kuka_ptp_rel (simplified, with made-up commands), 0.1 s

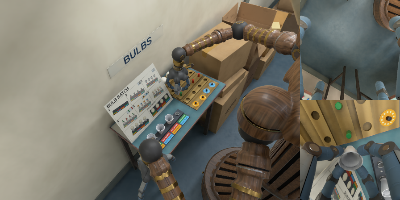R joints 31 72 -92 102 72 -88 -48, 644 -32 117, 1 5 -100, -47 88 4, 48, tips 0 -32 179, 34 0 178, 0 35 179, -33 0 178. L joints -66 -66 102 139 82 -116 111, 318 538 261, 0 0 -100, 0 -100 0, 195, tips 0 110 179, 110 0 179, 0 -110 179, -110 0 179. Torso joints 357. Base. Camera 53 723 1219, 48 -40 -78, -74 -66 -11

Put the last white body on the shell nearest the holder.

R: PTP_REL {A1 -1.61, A2 -0.23, A3 0.13, A4 1.09, A5 -0.28, A6 -0.48, A7 2.61}
R: GRIP(33.2)
